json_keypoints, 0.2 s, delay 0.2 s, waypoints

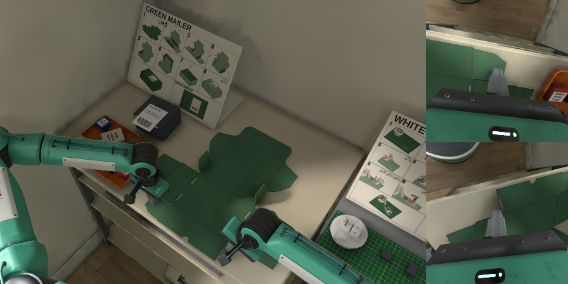R 481 48 858, 0 35 -94, 1 94 35, 0. L 484 337 815, 0 1 -100, 0 100 1, 0. Base. Camera 81 -187 1896, 50 37 -78, 59 -81 0
{"right": {"points": [482.0, 5.8, 970.7, 481.4, 38.9, 855.0, 481.5, 57.6, 862.0]}, "left": {"points": [483.8, 335.1, 934.8, 484.4, 346.6, 815.0, 484.3, 326.6, 814.7]}, "base": [0.0, 0.0, 0.000]}

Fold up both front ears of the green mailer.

{"right": {"points": [481.4, 70.8, 956.0, 481.5, 97.4, 838.6, 481.5, 116.5, 844.6]}, "left": {"points": [483.6, 335.8, 930.6, 484.3, 347.1, 810.7, 484.3, 327.1, 810.5]}, "base": [0.2, 0.1, 0.000]}
